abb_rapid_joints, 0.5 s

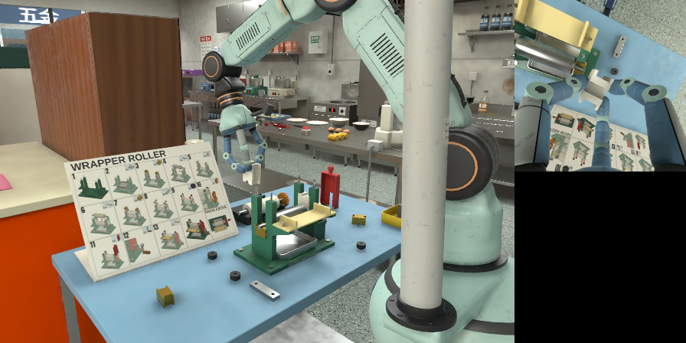R joints -13 26 90 3 81 -73, 420 113 259, -39 -2 -92, 8 100 -5, 24, tips 0 -25 147, 13 11 144, -13 11 144. Torso joints 310. Base. Camera -286 672 501, 74 -61 -27, -64 -77 0
MoveAbsJ [-12.8,26.3,90.1,3.0,81.0,-72.6], vmax, fine, tool0;
g_MoveTo 23.6;
Set_thumb [0.0,-24.8,146.8];
Set_index [13.4,11.4,143.8];
Set_middle [-12.6,11.4,143.9];
Set_torso [310.5];
Set_base [0.0,0.0,0.0];

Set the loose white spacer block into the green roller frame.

MoveAbsJ [-10.9,26.7,92.4,-0.4,80.7,-80.1], vmax, fine, tool0;
g_MoveTo 8.9;
Set_thumb [0.0,-12.4,141.5];
Set_index [9.3,5.1,140.6];
Set_middle [-7.2,3.9,140.2];
Set_base [-0.1,0.1,0.0];
